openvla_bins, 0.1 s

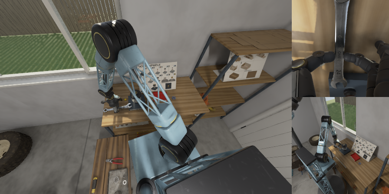R -273 107 956, 11 58 81, -15 -79 59, 19, tips 0 -25 159, 30 95 176, 0 17 161, -30 94 176. Camera 855, 0 -60 -80

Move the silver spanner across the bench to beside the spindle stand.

128 125 124 128 128 128 45 128 126 128 128 132 126 128 131 128 128 132 126
